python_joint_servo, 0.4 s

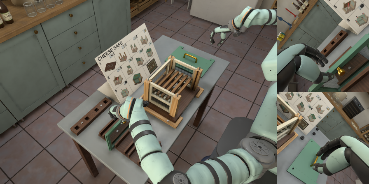R joints 124 105 -84 129 117 -92 84, 453 -300 276, -1 0 -100, 100 -7 -1, 18, tips 13 24 104, 20 54 106, 5 55 105. L joints 102 88 -84 102 98 -66 62, 597 332 175, 0 0 -100, -100 0 0, 23, tips 12 -21 105, 20 -57 105, 6 -57 106. Torso joints 166. Base. Camera 231 660 917, 40 -52 -76, -79 -61 0
right.servo_j([2.168, 1.827, -1.458, 2.246, 2.046, -1.609, 1.474])
right.gripper.move(0.018)
right.move_thumb(0.013, 0.024, 0.104)
right.move_index(0.020, 0.054, 0.106)
right.move_middle(0.005, 0.055, 0.105)
left.servo_j([1.779, 1.533, -1.467, 1.780, 1.706, -1.156, 1.084])
left.gripper.move(0.023)
left.move_thumb(0.012, -0.021, 0.105)
left.move_index(0.020, -0.057, 0.105)
left.move_middle(0.006, -0.057, 0.106)
torso.move(0.166)
base.move(0.000, 0.000, 0.000)

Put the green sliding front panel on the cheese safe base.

right.servo_j([2.165, 1.827, -1.460, 2.247, 2.041, -1.605, 1.473])
right.move_thumb(0.012, 0.024, 0.104)
right.move_middle(0.005, 0.054, 0.105)
left.servo_j([1.753, 1.526, -1.503, 1.793, 1.644, -1.094, 1.101])
left.gripper.move(0.024)
left.move_index(0.020, -0.058, 0.105)
torso.move(0.167)
